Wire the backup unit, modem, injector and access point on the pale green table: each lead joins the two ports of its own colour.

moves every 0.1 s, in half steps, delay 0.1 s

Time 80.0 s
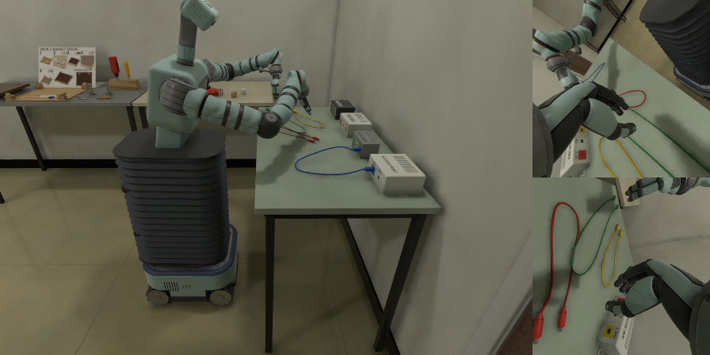C530 R547604583548587504498496600026t513520605i520559605m506559605e499590496 L512604636509600501498499600023t513477604i519442605m505442605e447580684

R468494394499504510500 L494538422504556506500t500501500i500501500m501500500
R466494390499504512500 L494540420502560506500t500495499i500502500m500503499
R468494390499504512500 L496540422500560506500t500503501i501500501m500500501
R468494390499504512500 L496538426498554506500t500499500m500501500e569536440
R468494390499502514500 L494534434498548506500t501493498i500504499m500504499e559530441
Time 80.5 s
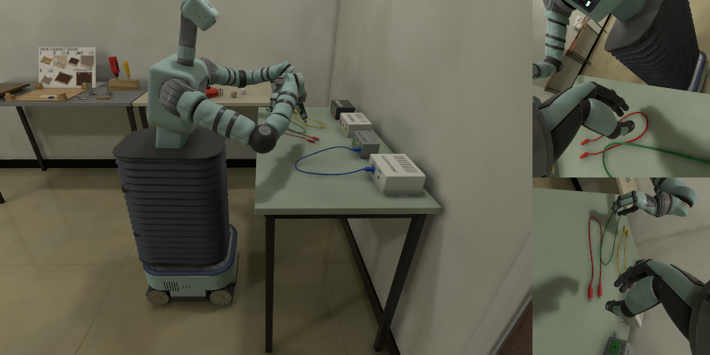C530 R539603555540592502502497600026t513520605i520559605m506559605e495591470 L511615616504600502550497586017t513474604i520444605m505445605e466588673

R468494390499502514500e455492414 L495522452498536504500t500502501i500501500m500499500e544518455
R468492388499504512500e449490417 L496512470500522502500
R466492390499504512500e443486419 L497504486500510502500
R466492390499504512500e438480423 Li500499500
R468494390497504512500e432476430
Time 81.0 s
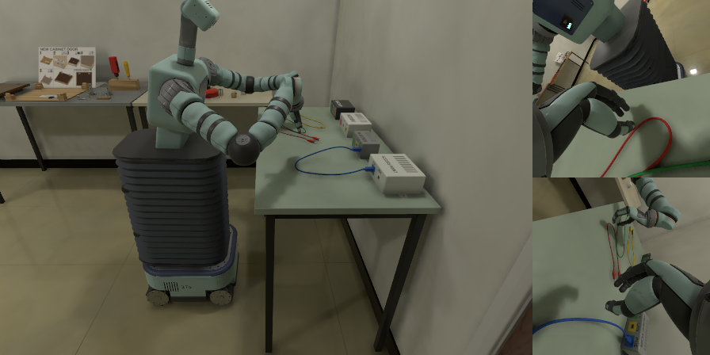C530 R530602525530595501506497600026t513520605i520559605m506559605e481588445 L511622604500600500574500568019t513476605i520445605m505444605e476592663

R468494392499504512500e430474438
R468494390499504512500e427472442
R468496390499504512500
R468494390499504512500
R470494392499504512500
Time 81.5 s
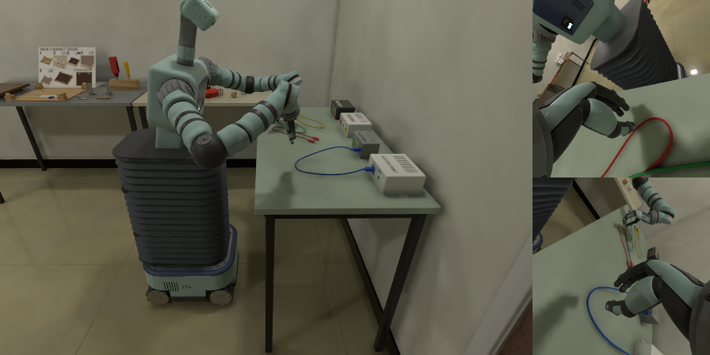C530 R521601494520598499510499600026t513520605i520559605m506559605e460581427 L511622604500600500573500568020t513477605i520444605m505444605e476592663

R470494400499504512500
R473494411499504510500e447478481
R480494435498504506500
R488496459498502504500
R493496480
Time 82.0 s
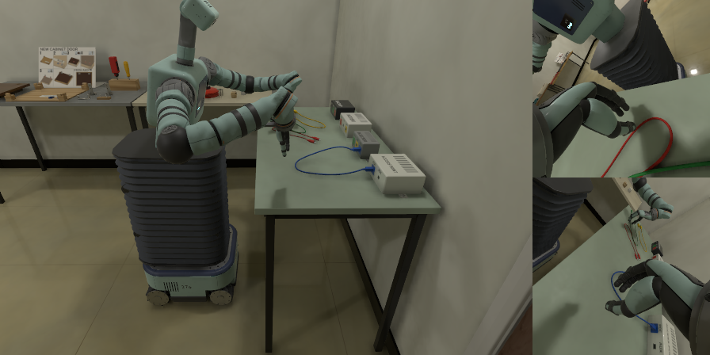C530 R514600470512599499513500599026t513520605i520559605m506559605e443573420 L510622604500600500573500568020t513477605i520444605m505444605e476592663

R496498496500500502500
hold
R498496500
hold
hold
R496496502 L498498502
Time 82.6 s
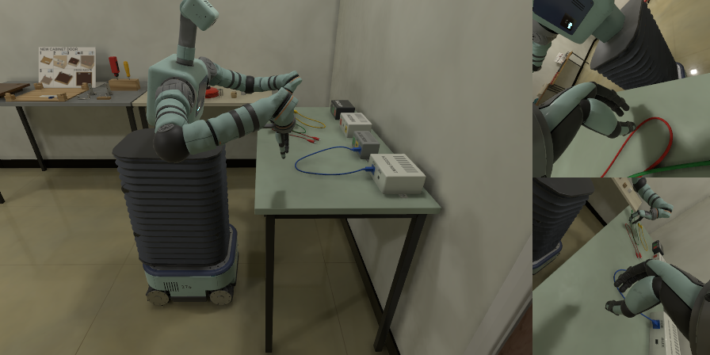C530 R513600467510599499514500599026t513520605i520559605m506559605e442572420 L511622604500600500573500568020t513477605i520444605m505444605e476592663

R498496504
L498498502
hold
R496498500
hold
L496502502
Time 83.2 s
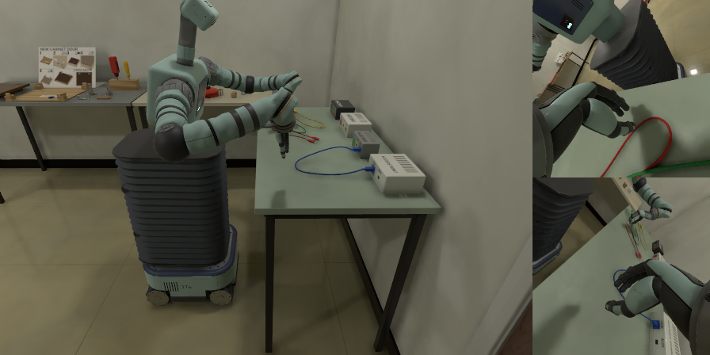C530 R513600467510599499514500599026t513520605i520559605m506559605e442572420 L511622604500600500573500568020t513477605i520444605m505444605e476592663

L496510500500502500500
L496522498500506500500
L496534498500510500500
L496538500500508500500
L496530500500504498500
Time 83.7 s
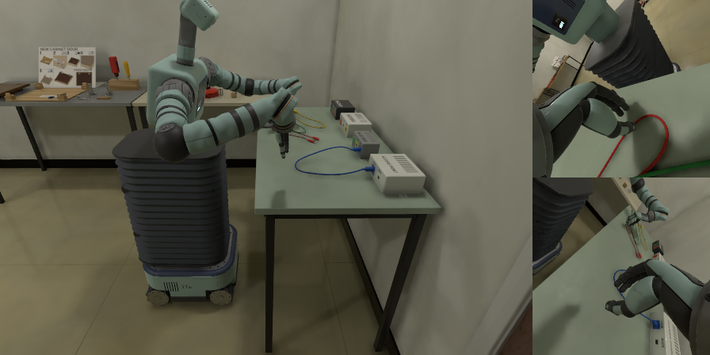C530 R513600467510599499514500599026t513520605i520559605m506559605e442572420 L510628604500600500577500564020t513477605i520444605m505444605e475595662

L496520500
L498512500
L498506500
L498502502
hold
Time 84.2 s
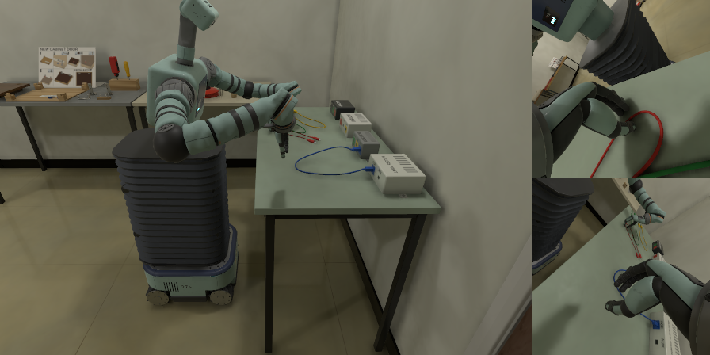C530 R513600467510599499514500599026t513520605i520559605m506559605e442572420 L510633604501600500577500563020t513477605i520444605m505444605e474599661

Lt500496499i500502500m500502500
Lt500494500i500505500m500504500
hold
Lt500495500i500505500m500504500
Lt500494500i500506500m500504501
Li500505500m500504500
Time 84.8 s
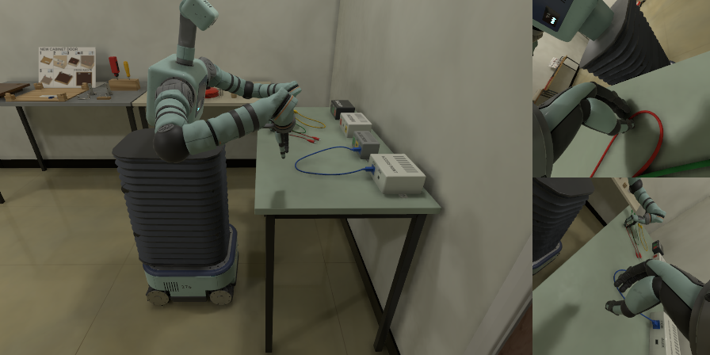C530 R513600467510599499514500599026t513520605i520559605m506559605e442573420 L510633604501600500577499563011t513472605i520449605m505448605e474599661

Lt500494500i500506500m500505500
Lt500492499i500506500m500506500
Lt500492499i500506500m500505500
Lt500493499i499503500
Lt500490498i499504499m500502499
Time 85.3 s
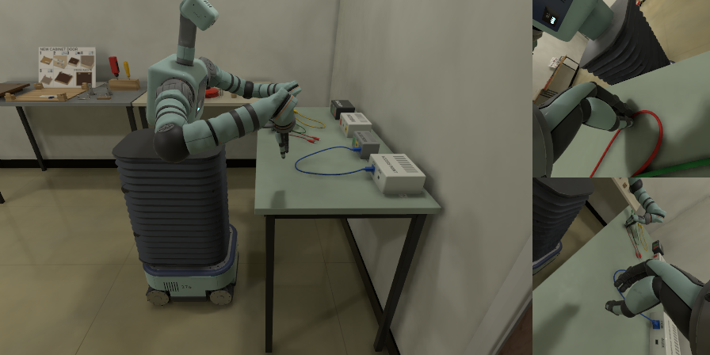C530 R513600467510599499514500599026t513520605i520559605m506559605e442573420 L510633604501600500577499563000t513468606i521456606m505456606e474599661

Lt501486496i498506498m500505498
Lt501483494i498507497m499506497
Li498507497
L498500500m499506497
L498494498
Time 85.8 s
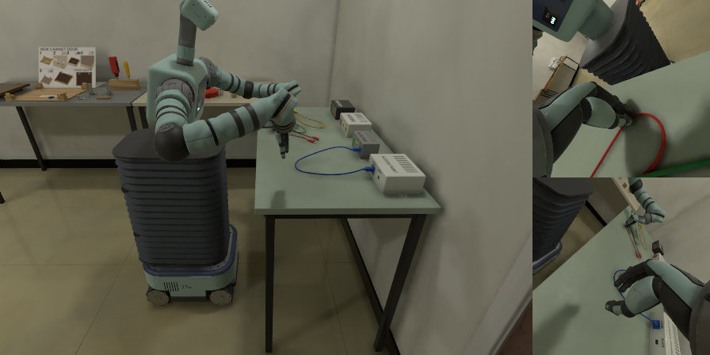C530 R513600467510599499514500599026t513520605i520559605m506559605e442573420 L510633604501600500577499563000t513466606i520457606m505456606e474599661

L498490492
L495486480500496500500
L494484462500492500500
L493486442498490500500e518516469
L492480432498488500500e522516463
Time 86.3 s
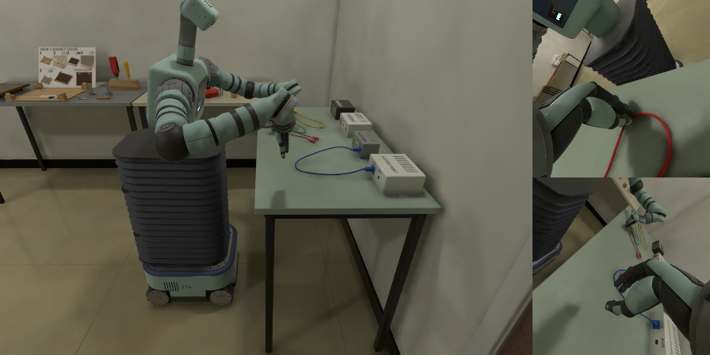C530 R513600467510599499514500599026t513520605i520559605m506559605e442572420 L509630597500600500575500566000t513466605i520457606m505456605e476598659

L494466434500484500500e526504468
L495446442500478500500t501485495e527488476
L497422452498474500500e527470486
L500404462498472500500e530454490
L498396466498468500500e530446494
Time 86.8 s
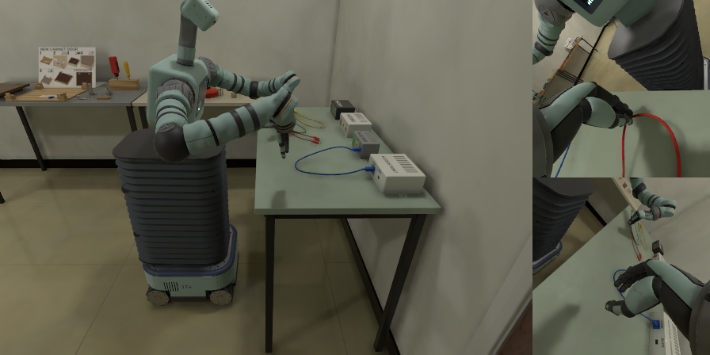C530 R513600467510599499514500599026t513520605i520559605m506559605e442572420 L509616581500600500560500580000t513466605i520457606m505457605e483597652

L500392468498468500500e530440492
L500390468500468500500e529434488
L500390468500468500500
L500390468498468500500
L500390468498468500500
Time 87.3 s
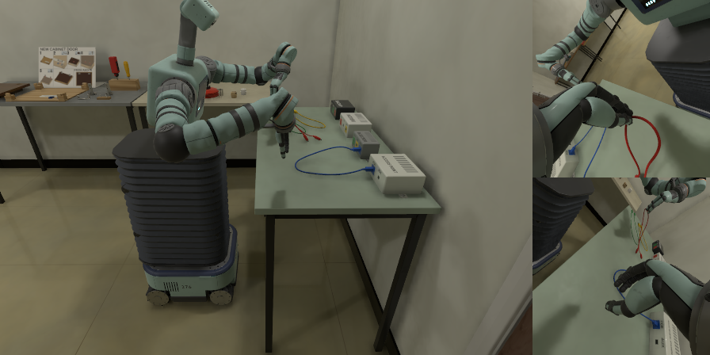C530 R513600467510599499514500599026t513520605i520559605m506559605e442572420 L509586571500600501533499594000t513465605i520457606m505457605e491578650

L500390468498468500500
L500392470498468500500
L499400474500470500500e509428473
L499418478500476498500
L499446486498484498500
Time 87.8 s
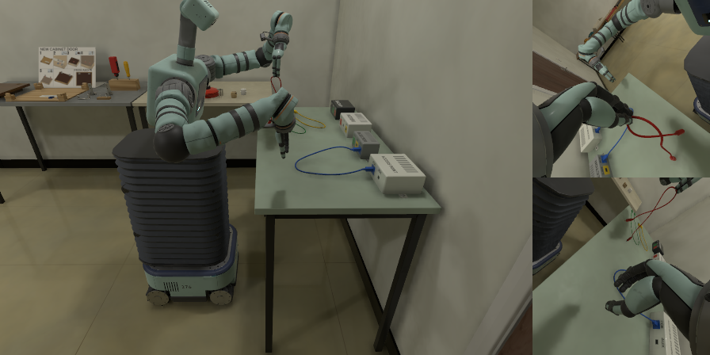C530 R513600467510599499514500599026t513520605i520559605m506559605e442572420 L510557562500600501504499600000t513465605i520457606m505457605e496555644

L498470494498492500500
L498486500
hold
L498498502
hold
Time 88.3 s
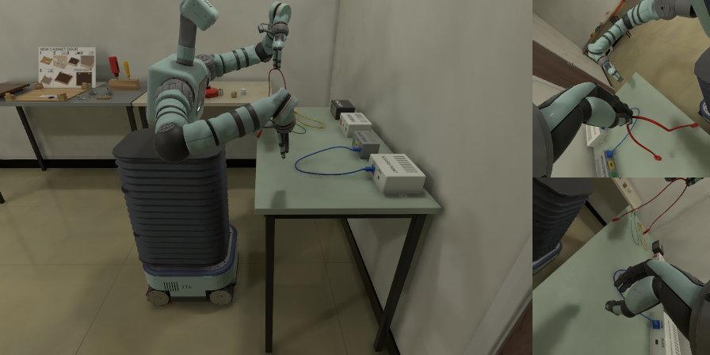C530 R513600467510599499514500599026t513520605i520559605m506559605e442572420 L510552561500600500499500600000t513464605i520457606m505458605e496549641

hold
hold
hold
hold
Lt501494498i499503499m500502499
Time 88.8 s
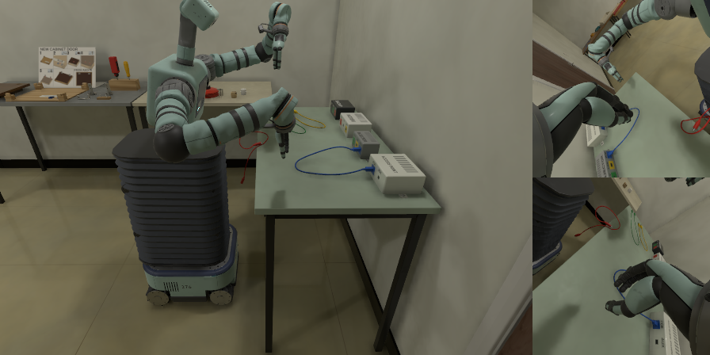C530 R513600467510599499514500599026t513520605i520559605m506559605e442572420 L510552561500600500499500600000t512461604i520459605m505458605e496549641

hold
hold
Lt501496498i499503499m500502499
Lt500499499i499502499m501500500
Lt501499499i500501499m500499500
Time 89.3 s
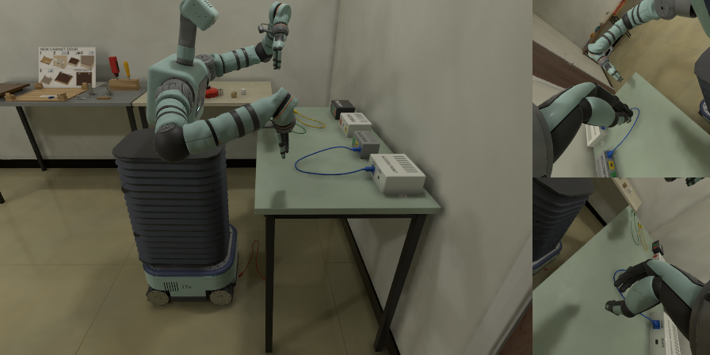C530 R513600467510599499514500599026t513520605i520559605m506559605e442572420 L510552561500600500499500600000t513462604i520458605m505458605e496549641

hold
Lt501497499m499501500
Lt501497499i499502500
hold
hold
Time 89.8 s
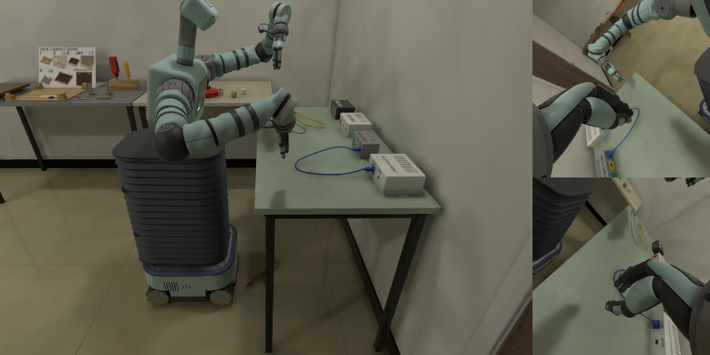C530 R513600467510599499514500599026t513520605i520559605m506559605e442572420 L510552561500600500499500600000t513462604i521457606m504457605e496549641

Lt501498499
Li500502499
hold
Lt501498499
hold
Li500499500
Lt501497499
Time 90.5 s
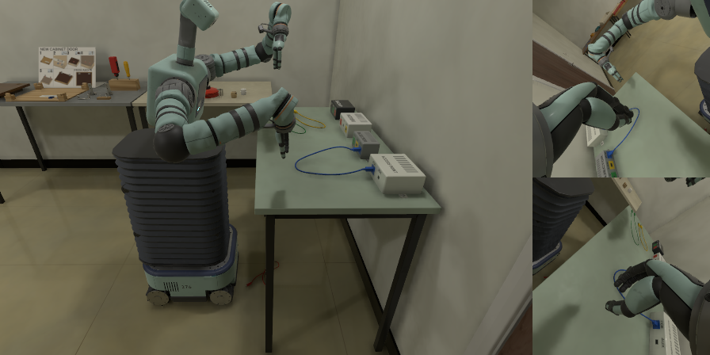C530 R513600467510599499514500599026t513520605i520559605m506559605e442572420 L510552561500600500499500600000t512464604i520460605m504458605e496549641

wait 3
Lt500497498
hold
hold
B497500500
Li501498500 B486500500
B472500500
Lm501501499 B459500500
B450500500
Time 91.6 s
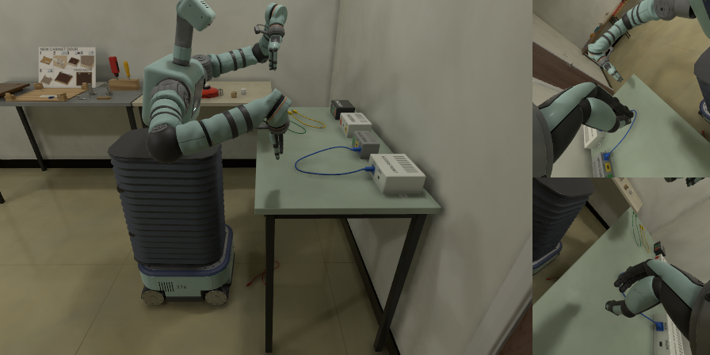C530 R506601467509600499514500599026t513520605i520559605m506559605e435572420 L503553561499600500499500600000t512464603i520460605m504458605e489549641

B443500500
Lt500497499 B441500500
B444500500
B450501500
B459501500
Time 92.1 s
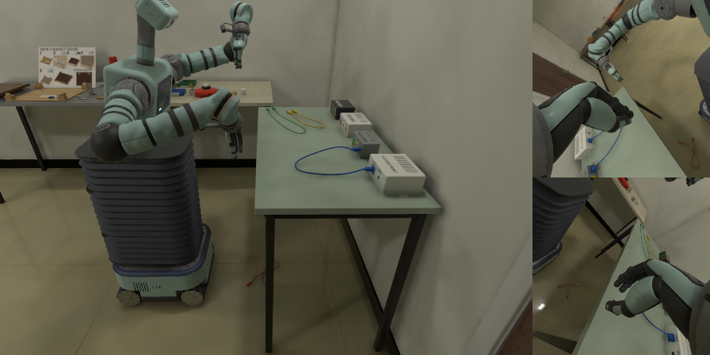C530 R473600467510599499514500599026t513520605i520559605m506559605e406572420 L470552560500600500499500600000t512464603i520460605m505458604e459549641

Lt500497499m499500500 B471500499
B485500499
hold
hold
hold
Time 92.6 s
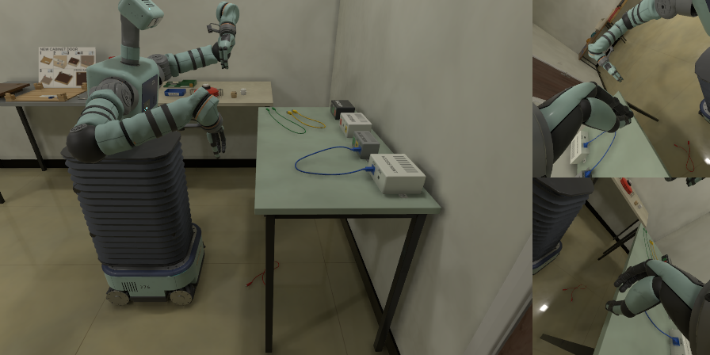C530 R463601467510599499514500599026t513520605i520559605m506559605e392573420 L460552560500600500499500600000t512464603i520460605m504458604e446549641

hold
hold
hold
hold
hold
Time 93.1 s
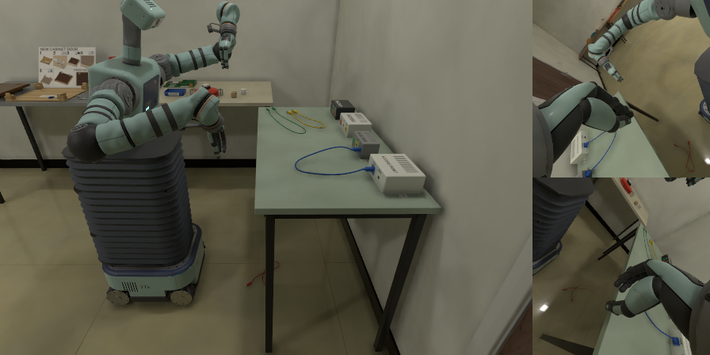C530 R463600467510599499514500599026t513520605i520559605m506559605e392572420 L460552560500600500499500600000t512464603i521460605m504458604e446549641

hold
L496496502 B505505500
B512512500
B519520500
Lm501501500 B526527501
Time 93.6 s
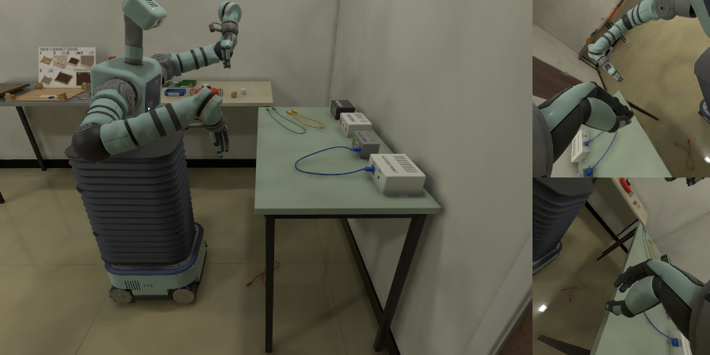C530 R466600469510599499514499599026t513520605i520559605m506559605e395572422 L462551563500600501499499600000t512464603i521460605m504458604e448549644

B533533501
B538538501
B541542501
Lt500498499 B544545501
B545546502
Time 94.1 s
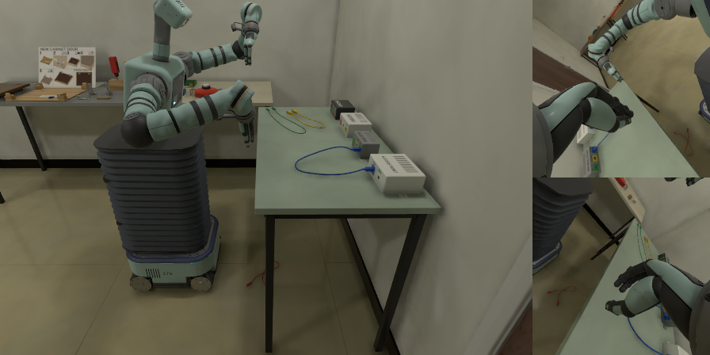C530 R487600491510599499513500599026t513520605i520559605m506559605e414572442 L483552585500600500499500600000t512464603i521460605m505458605e466549663

B545546502
B544545501
B542542501
Lm499500500 B537538501
B532533501
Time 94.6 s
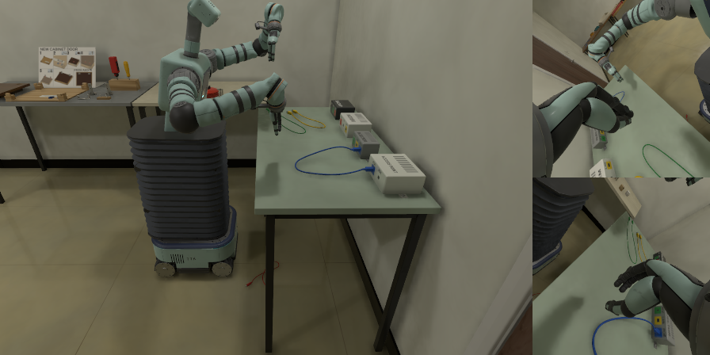C530 R512600517510600499513500599026t513520605i520559605m506559605e438572467 L508552611500600500498500600000t512464603i521460605m505458605e490549688

B526526501
B519519501
Lt501498499 B511512500
hold
Lm501501500
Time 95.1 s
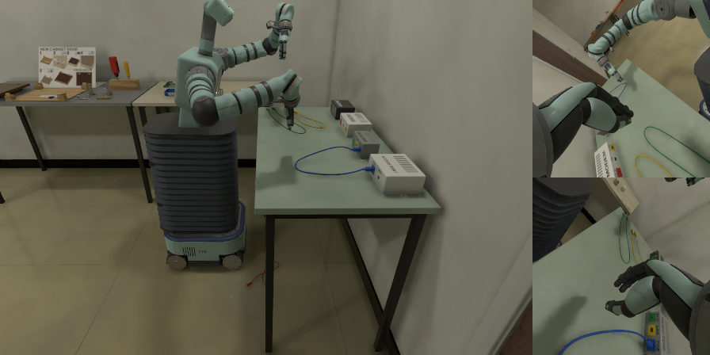C530 R523600529510600499513500599026t513520605i520559605m506559605e451572480 L518552623500600500498500600000t512464603i521460605m504458605e503548702

hold
hold
Lm500501499
hold
Lt500497499
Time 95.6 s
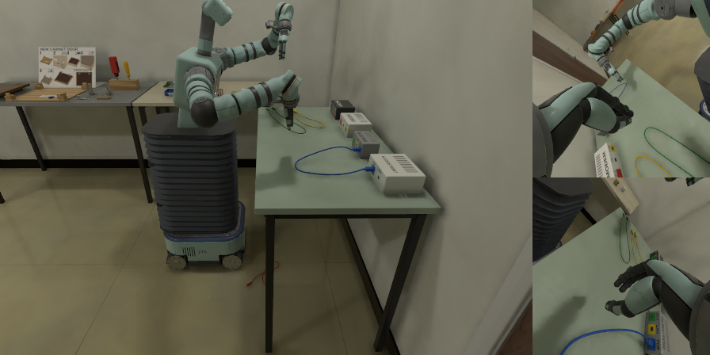C530 R522600528510599499513500599026t513520605i520559605m506559605e451572480 L518552622500600500498500600000t513464603i521459605m505458605e503549702

hold
hold
hold
L501504510504492502500t500498499
L505514518512482503500t500504500i501495501m500496500
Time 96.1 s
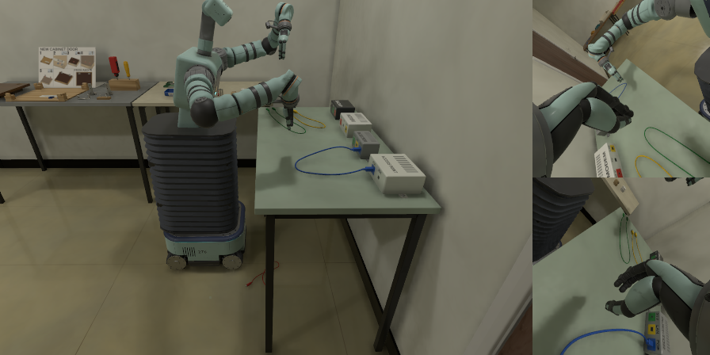C530 R522600528510599499513500599026t513520605i520559605m506559605e451572480 L518552622500600501497499600000t512464603i521459605m505458605e503549702

L510528530522468507500t500513501i502487502m500488501
L514540541529456510500t500518501i501481501m500484501
L519548551531446514500t500515501i500487500
L521554557531440518500t500508500i500487499
L523556559527438521500i499495499
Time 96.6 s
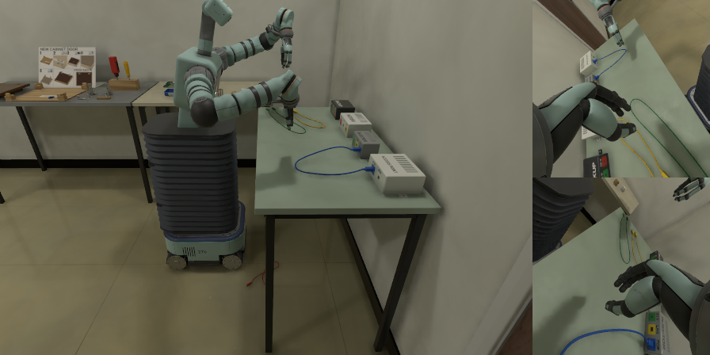C530 R522600528510599499513500599026t513520605i520559605m506559605e451572480 L522563632484596522461474588024t512480604i521445606m505443605e499543707

L523556559519438521500
L521554559513438517500i499500499
L521554561507438516500t500499501
L520556563501438510500
L518556565496438504500i499500500
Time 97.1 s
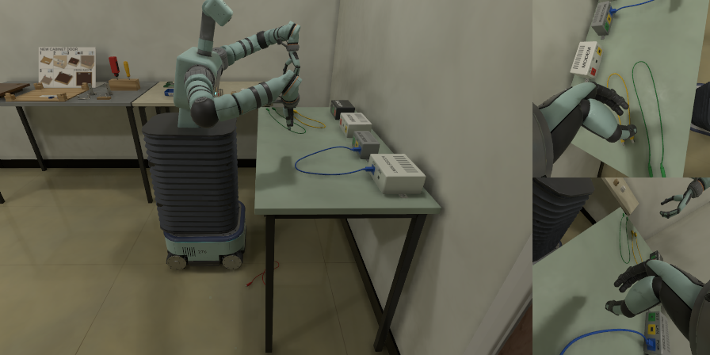C530 R522600528510599499513500599026t513520605i520559605m506559605e451572480 L527579648454587515426453548028t512481604i521441605m505442605e494542715

L518554563492438496500e463532552
L518554563491438488500e455530555
L514554563491440482500e449528553
L513554561493440476500e445520549
L513552561496438468500e446514541
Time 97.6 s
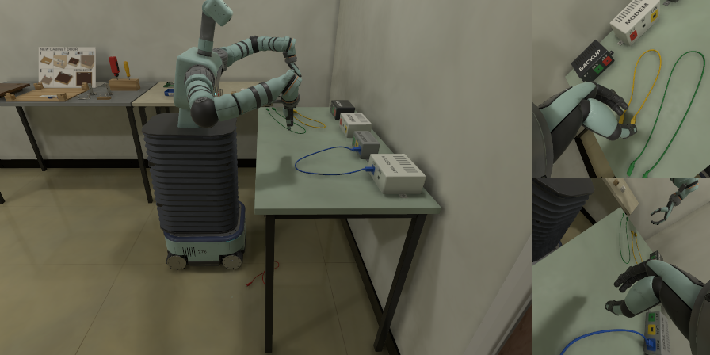C530 R522600528510599499513500599026t513520605i520559605m506559605e451573480 L533595665463591481408462500027t513480605i520441605m505442605e482550730

L511554559500438464500
L509558556506442464500
L511560549510448463500
L508562538508460469500
L503560524507472480500
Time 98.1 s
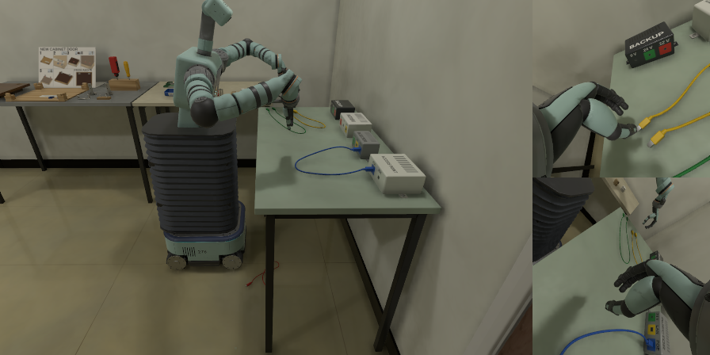C530 R522600528510599499513500599026t513520605i520559605m506559605e451572480 L538612680506597476414493450027t513480605i520441605m505442605e471554738

L503544512505486490500
L500524504
L498508500
hold
L498498500
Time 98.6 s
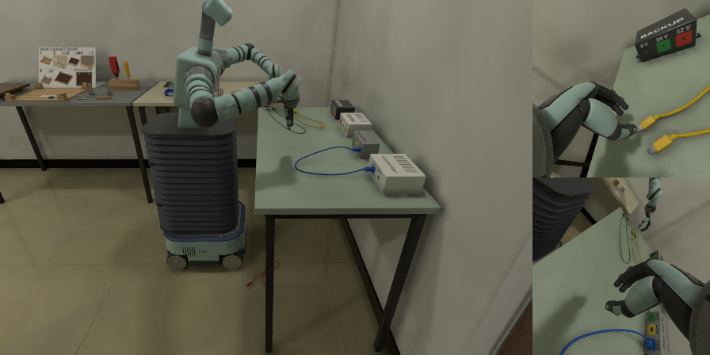C530 R522600528510599499513500599026t513520605i520559605m506559605e451572480 L539621682515597479418500442027t513480605i520441605m505442605e472560738

hold
Lt500499500i500501500m500501500
L500502498
L502510494500498500500
L505520488
L507528482498498500500
L507530484
